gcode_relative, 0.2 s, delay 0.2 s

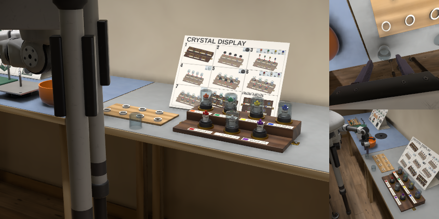R 550 -68 890, 1 0 -100, -51 -86 0, 64. Base. Camera -1148 -323 1355, 96 -2 -29, -2 -100 0

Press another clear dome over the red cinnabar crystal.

G91 G1 X-0.2 Y0.1 Z-2.3
